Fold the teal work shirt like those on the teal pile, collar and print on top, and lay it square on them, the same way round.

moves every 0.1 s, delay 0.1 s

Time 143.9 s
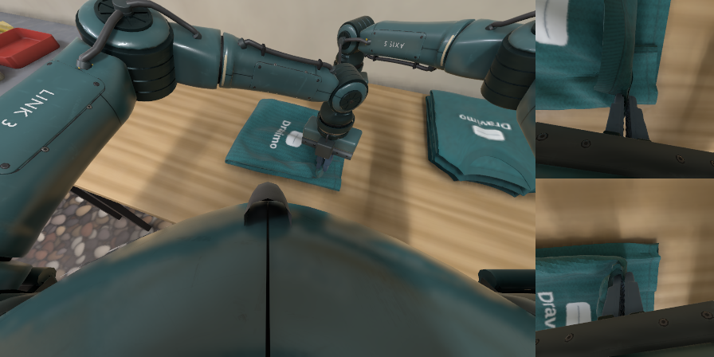C557 R547605377506600498598494482003e578531314 L531605329506600498587494451005e457529315 E500557

R484500505 L484500505 B495484500
R484500505 L484500505 B495484500
R485500505 L484500505 B495484500
R485500505 L484499505 B495484501
R486500505 L486500505 B495485501
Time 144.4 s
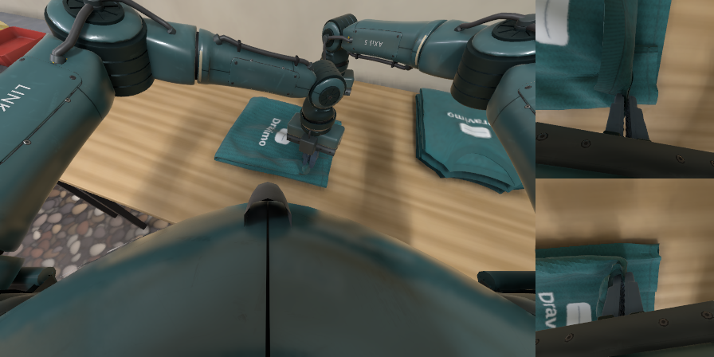C557 R539605380506600498598494482003e569533316 L523605331506600498587494451005e449528316 E500557

R486500505 L487500504 B495487500
R487500505 L488500504 B496488500
R489500504 L489500504 B496489500
R491500503 L490500503 B497490500
R492500503 L492500502 B497491500
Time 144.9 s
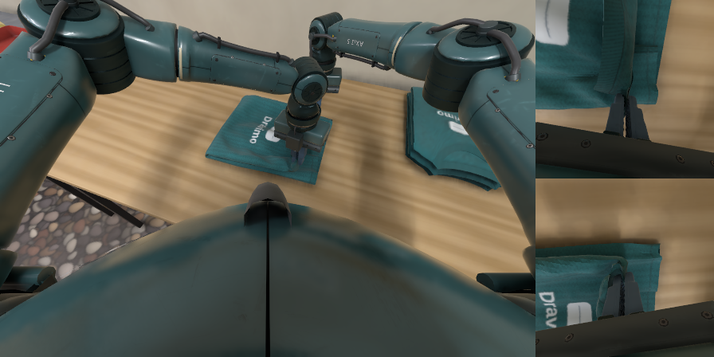C557 R532605382506600498598494481003e561535317 L516605334506600498587494451005e443528317 E500557

R494500502 L493500502 B498493500
R495500502 L495500502 B498495500
R497500501 L497500501 B499497500
hold
hold
